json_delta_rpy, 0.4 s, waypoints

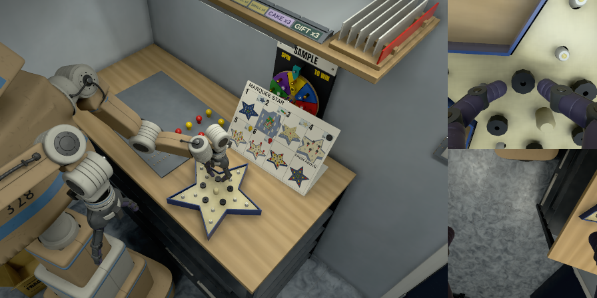R 347 -20 403, 0 0 -100, 0 100 0, 126, tips 0 -74 146, 0 74 147. L 395 442 56, 0 0 -100, 99 -13 0, 29, tips 0 23 146, 0 -23 147. Base. Camera 718 -253 1158, -25 58 -77, 91 41 1

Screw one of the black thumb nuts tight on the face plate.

{"right": {"position": {"x": 0.2, "y": -0.1, "z": 0.0}}, "left": {"position": {"x": 0.3, "y": 0.4, "z": -3.0}, "rotation": {"roll": 0.3, "pitch": 0.2, "yaw": 19.2}, "grip": 0.22, "thumb": {"thumb_x": 0.0, "thumb_y": 0.1, "thumb_z": 0.0}, "index": {"index_x": 0.0, "index_y": 0.1, "index_z": 0.1}}, "base": {"forward": -0.1, "left": 0.2, "turn_left": 0.0}}
